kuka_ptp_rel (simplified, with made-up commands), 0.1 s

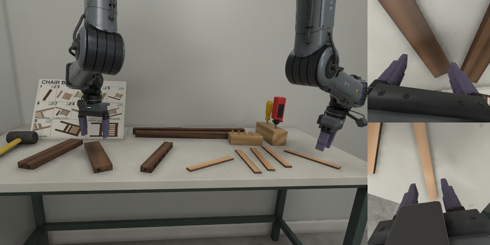R joints 5 3 44 75 -39 -79 -58, 388 -459 71, 8 11 -99, 79 -61 0, 50. L joints -22 -13 48 106 -43 -79 -3, 188 414 82, 0 0 -100, -5 100 0, 84. Torso joints 654. Base. Camera -519 -120 349, 94 23 -25, 25 -97 4

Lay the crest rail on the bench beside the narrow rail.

R: PTP_REL {A1 0.00, A2 -0.03, A3 0.05, A4 0.07, A5 -0.04, A6 -0.06, A7 0.00}
L: PTP_REL {A1 1.04, A2 -0.01, A3 4.72, A4 -1.46, A5 -2.61, A6 0.81, A7 -1.58}
